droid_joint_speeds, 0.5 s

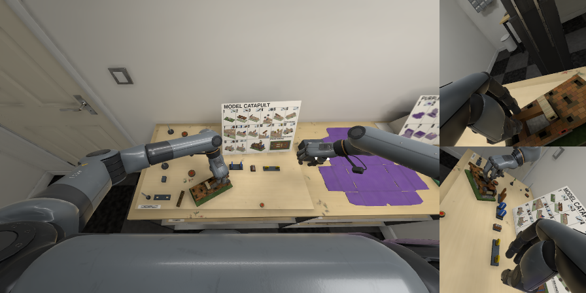R joints 7 92 -34 106 124 -42 -72, 432 -391 183, 1 0 -100, 42 91 0, 19, tips 17 29 124, 25 64 125, 6 65 125, -13 40 67. L joints 46 31 -70 89 94 -78 -89, 390 11 96, -5 1 -100, 84 54 -3, 7, tips 16 -35 123, 24 -58 125, 6 -59 124, -14 -43 56. Torso joints 871. Base. Head 0 56. Camera 121 -1 773, 56 0 -83, 0 -100 0

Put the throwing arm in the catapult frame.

[0.00, 0.00, 0.00, 0.00, 0.00, 0.00, 0.00, 0.81, 0.000, 0.000, 0.000, 0.000, 0.000, 0.000, 0.000, 0.000, 0.000, 0.000, 0.000, 0.000, 0.00, -0.03, 0.02, -0.08, 0.06, -0.03, -0.08, 1.00, 0.000, 0.000, 0.000, 0.000, 0.000, 0.000, 0.000, 0.000, 0.000, 0.000, 0.000, 0.000, 0.000, 0.000, 0.000, 0.000, 0.00, 0.00]
